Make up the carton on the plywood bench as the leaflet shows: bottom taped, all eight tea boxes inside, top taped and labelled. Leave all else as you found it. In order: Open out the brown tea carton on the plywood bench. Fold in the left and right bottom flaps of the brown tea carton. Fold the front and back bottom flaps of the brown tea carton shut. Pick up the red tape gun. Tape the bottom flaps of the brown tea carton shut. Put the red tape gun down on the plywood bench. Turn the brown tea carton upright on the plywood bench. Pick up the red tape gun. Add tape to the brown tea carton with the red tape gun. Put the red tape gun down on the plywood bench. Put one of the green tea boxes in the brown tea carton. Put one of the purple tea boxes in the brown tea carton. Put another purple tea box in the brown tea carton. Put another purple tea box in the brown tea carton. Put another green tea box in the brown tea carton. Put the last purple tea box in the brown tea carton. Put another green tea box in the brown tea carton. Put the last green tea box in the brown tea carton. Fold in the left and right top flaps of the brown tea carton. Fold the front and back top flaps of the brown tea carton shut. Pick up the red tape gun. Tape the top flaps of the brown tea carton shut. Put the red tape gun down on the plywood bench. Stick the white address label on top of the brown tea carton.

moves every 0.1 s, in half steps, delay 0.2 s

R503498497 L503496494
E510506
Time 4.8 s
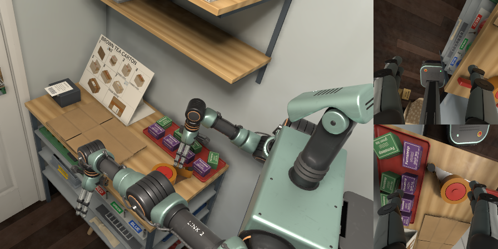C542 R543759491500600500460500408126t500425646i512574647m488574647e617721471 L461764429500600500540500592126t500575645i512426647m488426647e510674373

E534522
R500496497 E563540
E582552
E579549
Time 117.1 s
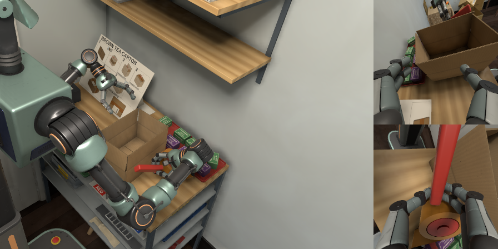C542 R515763470440577522456446572016t500484644i512519646m488515646e500729397 L469741536568555451430529435099t500559646i512442647m488442647e383739507

R487536487497484467500 L473494473482488507500
R490536488497484467500 L483496473481488508500
R494536487497482467500 L489498473482486509500
R496536485497482467500 L493500472483486508500
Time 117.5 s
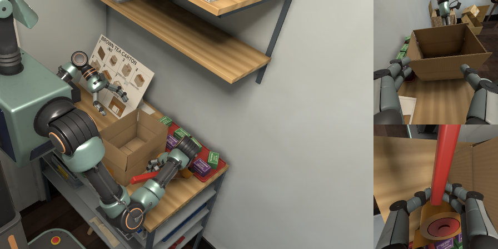C542 R513772468459590513436461567016t500484644i512520646m488515646e492734396 L462740530570552451436516425099t500559646i512442647m488442647e375742502

R497536484497484467500 L494500474485488507500
R499532486497486471500 L496498483490492503500
R500524487497488477500t500529484m500479491
R500522487498490478500 L497498500
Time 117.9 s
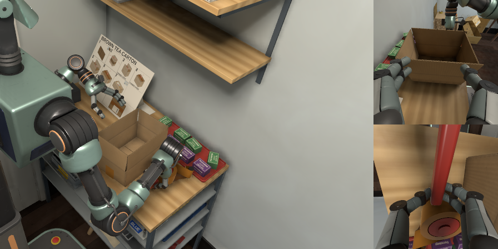C542 R513782464484599506420483557016t500485644i512520646m488516646e481739396 L460740524572550452444501417099t500559646i512442647m488442647e374743495

R501522489497490480500t500522489i500477491m500484494 L498498501500500500500
R499514493t500508497i500492498m500494498
R497504497499498496500t500499500i500501500m500501500
Rt500499499i500502500m500503500
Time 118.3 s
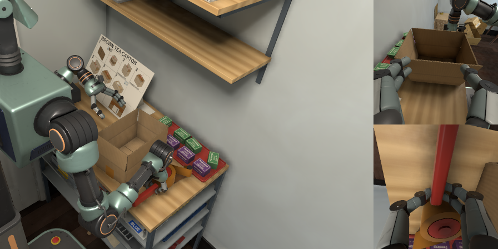C542 R514787462499600503414497551016t500484644i512520646m488516646e472742395 L460740524572550452445500417099t500559646i512442647m488442647e373744495

Rt500498499i500504500m500504500
Rt500497500i500504500m500504500
Rt500494501i500505500m500507500
Rt500494501i500502500
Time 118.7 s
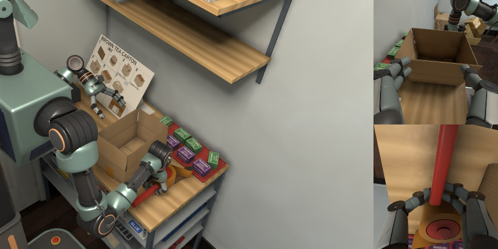C542 R514787462499600503414498551022t500481644i512523646m488519646e471742395 L460740524572550452445500417099t500559646i512442647m488442647e374744495

hold
Rt500497501i500499500
hold
hold
hold
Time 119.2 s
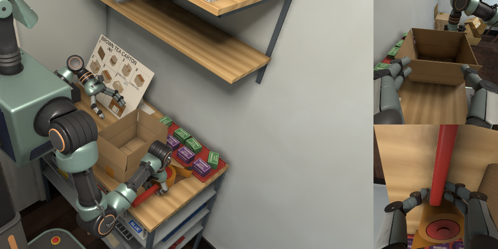C542 R514787462499600503414498551034t500474645i512525646m488525647e471742395 L460740524572550452445500417099t500559646i512442647m488442647e374744495

hold
R499498498 L499498498
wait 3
R502464496506510511500t500491500i500508500m500509500
R505432496513518520500t500487500i500513500m500513500
R511422494520522528500
R508428491522520534500t500499500i500502500m500501500
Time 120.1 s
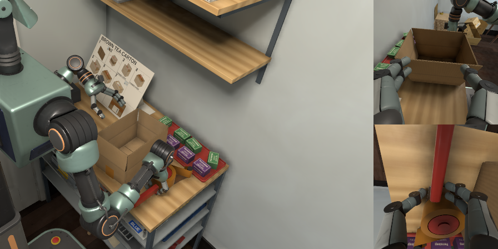C542 R515782462495600506417492555041t500470646i512528646m488529647e474741393 L460740524572550452445500417099t500559646i512442647m488442647e374744495

R509424492524520537500t500495500i500506500m500506500
R509420495524520537500t500491500i500509500m500510500
R511426501519528533500m500510500
R515442509510538528500
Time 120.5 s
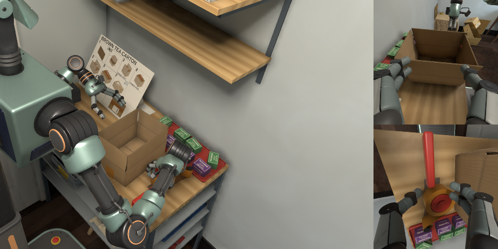C542 R516767461474594524431465563058t500462646i512537647m488537647e496726378 L461740523572550452445500417099t500559646i512442647m488442647e374744495

R517460515503546526500
R518468519497550525500
R518472519493554523500
R517472517493554521500
